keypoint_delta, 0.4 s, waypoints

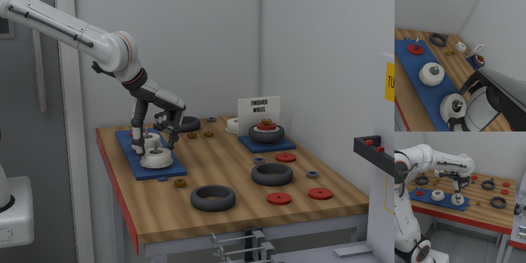R -116 526 1560, -4 100 -5, 78 6 63, 49, tips 21 18 177, 21 112 175, 9 64 89, -15 60 80, -31 60 72. Base. Camera 590, -1 30 95, 100 2 0

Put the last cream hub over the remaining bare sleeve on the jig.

R525467577491499496509499509t500493500i500510503m500497512r500498508l500498505
